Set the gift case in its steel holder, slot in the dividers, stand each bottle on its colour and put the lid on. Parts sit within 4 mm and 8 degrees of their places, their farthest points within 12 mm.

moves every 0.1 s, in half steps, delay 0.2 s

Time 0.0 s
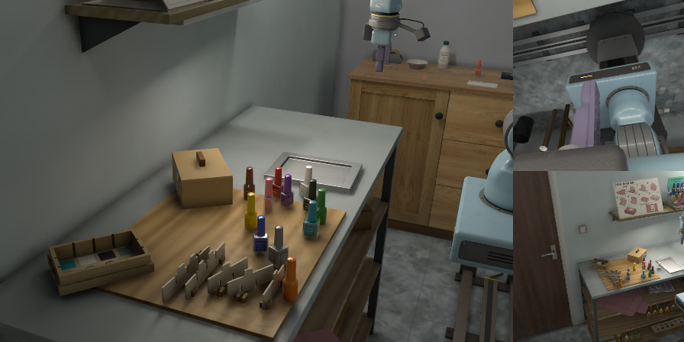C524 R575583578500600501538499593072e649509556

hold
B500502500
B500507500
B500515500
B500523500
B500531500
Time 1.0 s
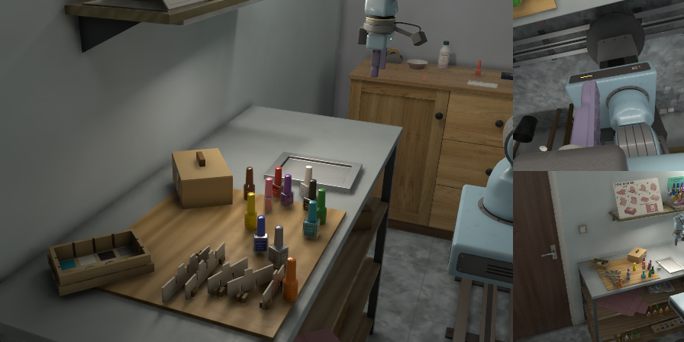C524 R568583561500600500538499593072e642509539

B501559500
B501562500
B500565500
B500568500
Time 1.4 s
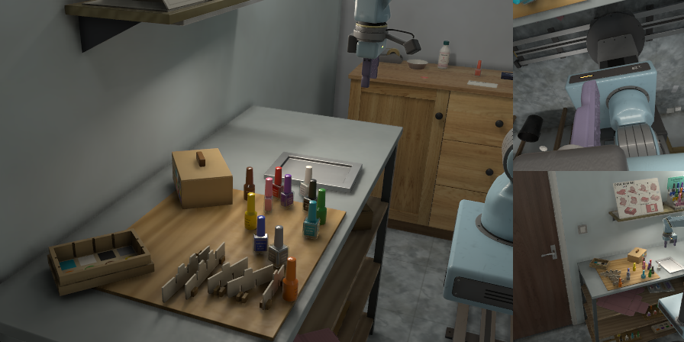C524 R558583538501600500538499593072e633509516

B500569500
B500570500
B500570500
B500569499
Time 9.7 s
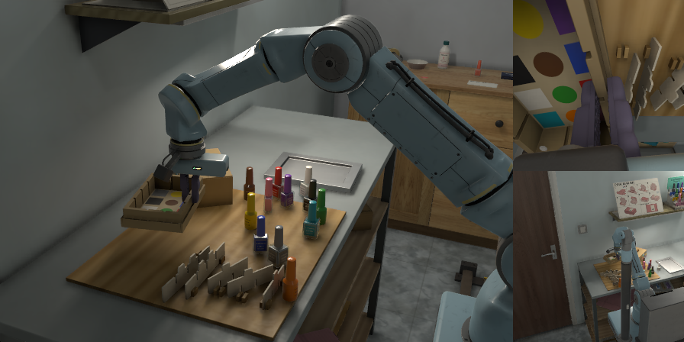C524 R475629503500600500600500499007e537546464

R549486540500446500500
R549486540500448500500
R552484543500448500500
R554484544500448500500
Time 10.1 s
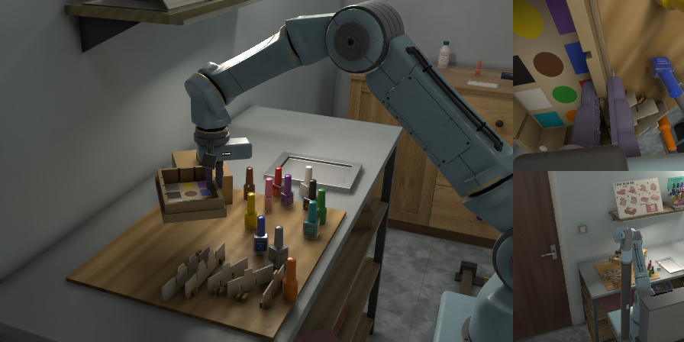C524 R485626512501600500592500538007e546541471

R552486543500448500500
R554486546500450500500
R556488546500452500500
R560486547502456501500
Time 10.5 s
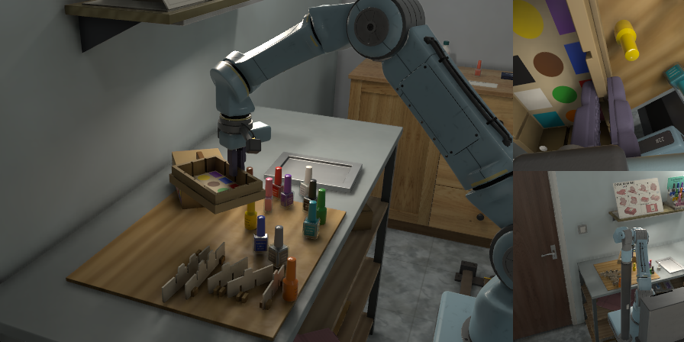C524 R497623522501600500571500570007e555538477

R559488549500458500500
R562494552500462500500
R564500553500466500500
R553508542500478500500
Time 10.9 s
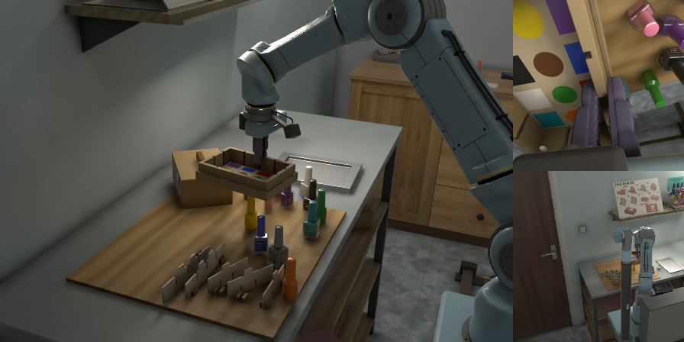C524 R508621531501600500548499588007e564537483

R534516528500488500500
R515514514500494500500
hold
hold
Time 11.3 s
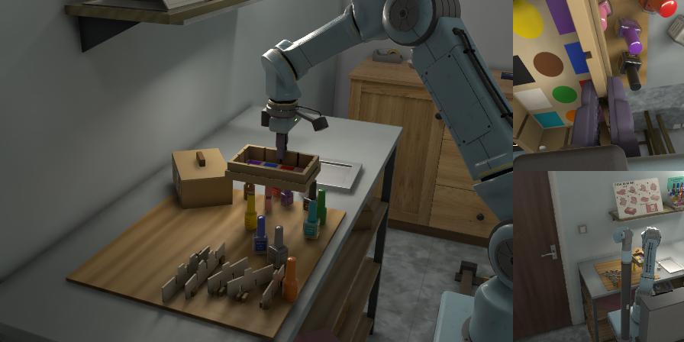C524 R518623539501600500534500594007e568537487

hold
B500499500
B500494500
B500484500
B500473500
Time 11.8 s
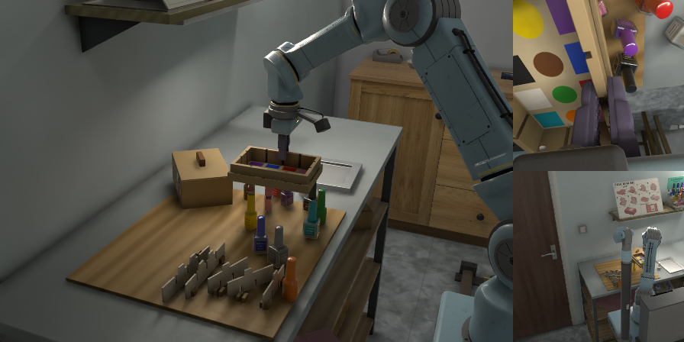C524 R518623539501600500534499594007e569537488

B500463500
B500453501
B500446501
B500440501
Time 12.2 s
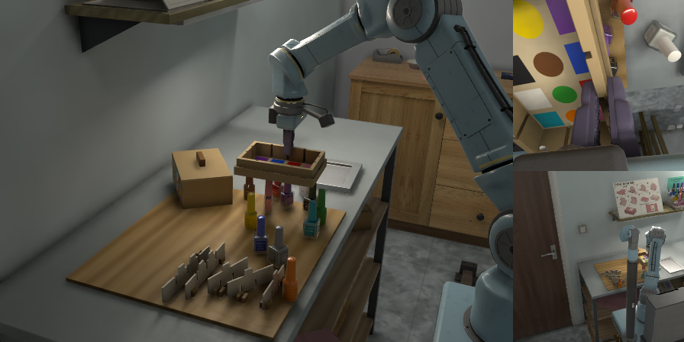C524 R524623554501600500534499594007e574537501

B500437500
B499435501
R502500501 B499436501
B500439501
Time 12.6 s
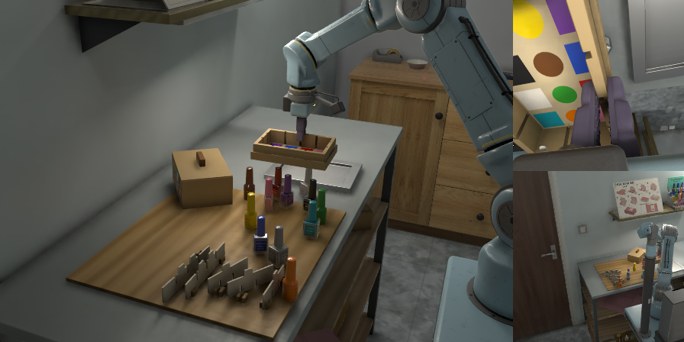C524 R532623575501600500534499594007e585537526

B500444500
B500450500
B500458500
B500467501
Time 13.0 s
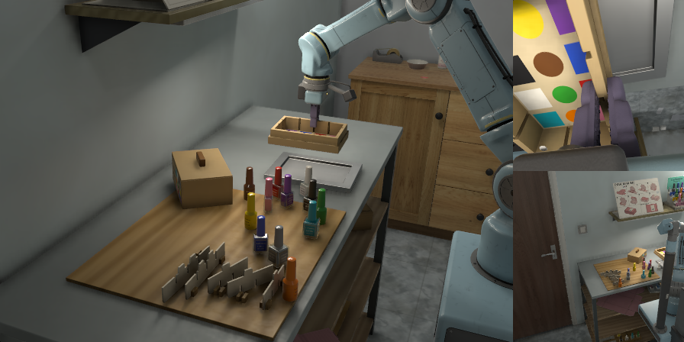C524 R542623599501600500534500594007e594537549

B500478500
B500489500
hold
hold
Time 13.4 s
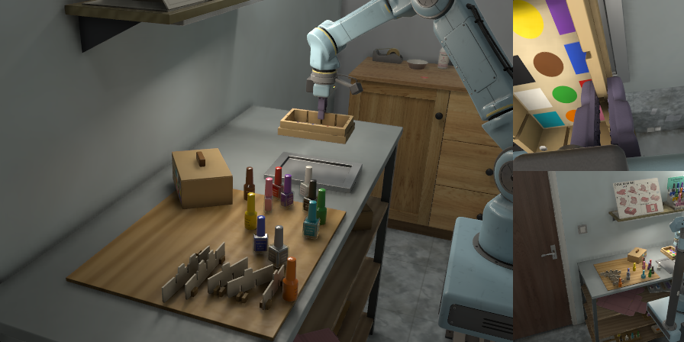C524 R547623611501600500534500594007e598537559

hold
hold
R500504500
R500520500
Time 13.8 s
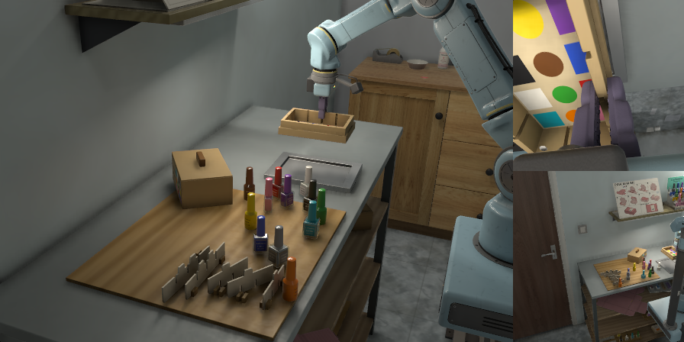C524 R547623611501600500534499594007e598537559

R501542498
R501566498
R501576498
R501576498
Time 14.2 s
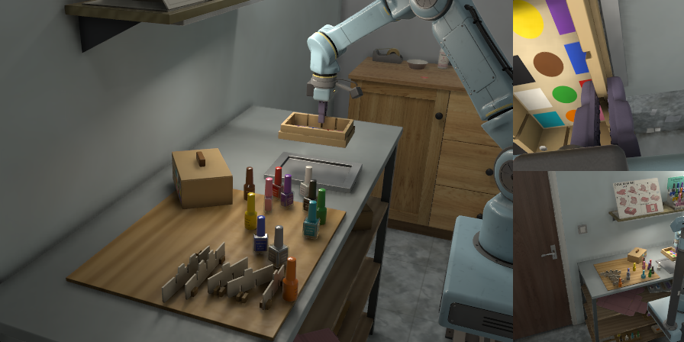C524 R547632611501600500534499594007e596540561

R498566499
R498548499
R501532498
R501514498
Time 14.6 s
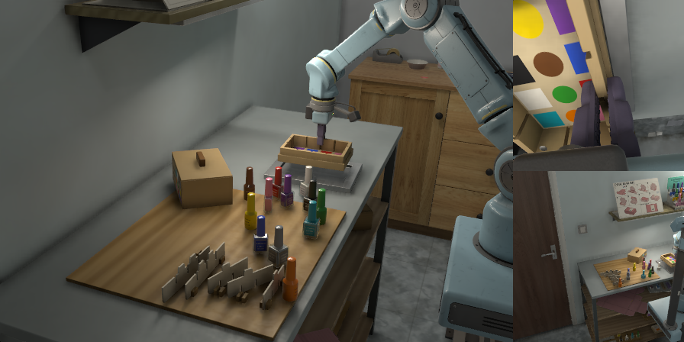C524 R547646610501600500534500594007e593546565

hold
hold
hold
R500500500
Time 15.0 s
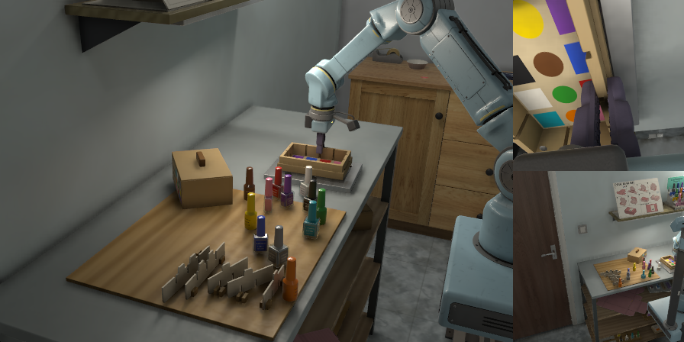C524 R547648610501600500534500594007e592547566

R498504499
R498508499
R498510499
R500510500
R502510501
